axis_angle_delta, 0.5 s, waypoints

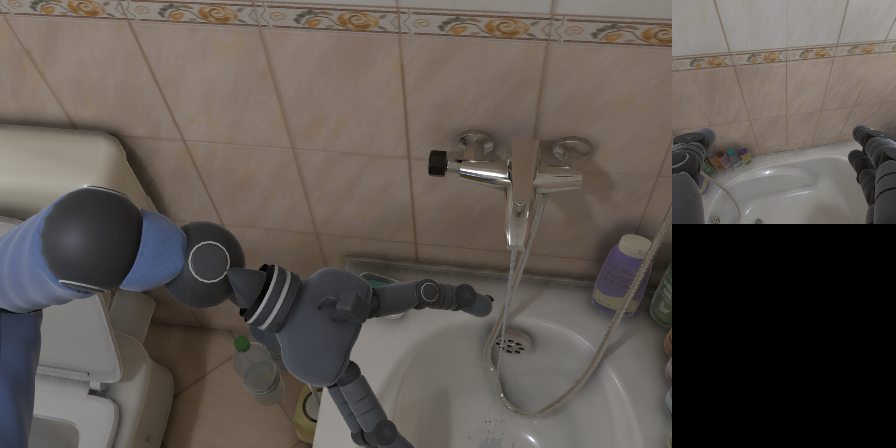R 475 -622 1306, -13 -84 -53, -98 20 -7, 152, tips 0 -88 177, 15 87 179, -15 87 179. Camera 198 -655 2115, 47 18 -86, 17 -98 -12

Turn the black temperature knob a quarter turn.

position: 5.8 -0.5 -3.5; rotation: -0.16 0.66 0.73 20.4; gripper: 11.5; thumb: 0.0 1.7 0.0; index: 0.0 -2.3 0.0; middle: 0.0 -2.3 0.0
